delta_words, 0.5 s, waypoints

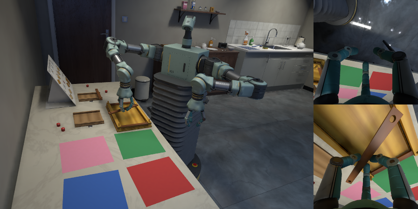R -149 608 1182, 0 100 1, 69 1 -73, 21, tips 0 -21 146, 13 11 144, -13 11 145. L 252 576 1018, 0 100 0, 93 0 -37, 42, tips 0 29 147, 25 -15 147, -25 -14 147. Base. Camera 693, 4 43 90, 100 -9 0

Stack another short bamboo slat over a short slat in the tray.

R right 79 down 13 near 89 cw 20 close 14t500504498i500497500m499498499 L right 1 tipaway 0 open 1t500500500i500500500m500500500 B500500500
